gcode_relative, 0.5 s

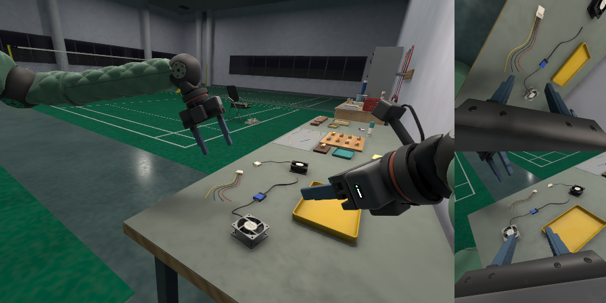R 713 -346 150, 34 75 -57, 94 -33 12, 60. L 749 -49 141, 16 -44 -88, 50 -74 46, 62. Camera 347 -435 327, 71 61 -34, 67 -74 6

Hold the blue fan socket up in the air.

T1 G91 G1 X29.4 Y21.8 Z-12.7 A-8.6 B0.9 C5.8 S46.0
T2 G91 G1 X15.2 Y-74.9 Z-25.1 A15.8 B-9.3 C-9.7 S50.0
